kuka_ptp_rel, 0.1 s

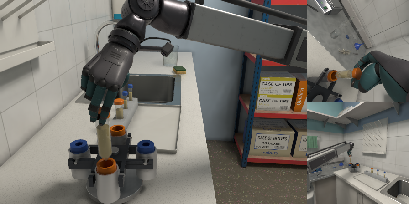R joints -19 104 261 26 -70 -72, 804 334 251, 35 -5 -93, 14 99 0, 28, tips 15 26 122, 23 69 123, 6 69 123, -8 29 64, -17 31 57. Torso joints 680. Base. Camera 691 819 465, 2 -93 -37, -100 -2 0

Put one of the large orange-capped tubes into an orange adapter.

PTP_REL {A1 0.02, A2 -0.20, A3 -0.9, A4 0.04, A5 0.17, A6 -0.11}
GRIP(13.5)
